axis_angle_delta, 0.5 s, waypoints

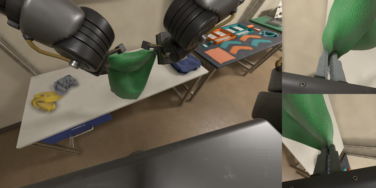R 541 -200 1327, 82 -1 -57, 57 0 82, 4. L 542 50 1327, 82 -1 -57, -57 0 -82, 6. Base. Head -14 54. Camera 121 -18 1604, 56 -14 -81, -25 -97 0

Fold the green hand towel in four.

right position: -0.5 -0.3 -6.2; rotation: 0.31 0.87 0.38 0.9; gripper: 0.0
left position: -0.5 -0.4 -7.4; rotation: 0.06 0.96 -0.26 0.7; gripper: 0.4
base: 0.0 0.0 -0.1
head: -0.1 0.0
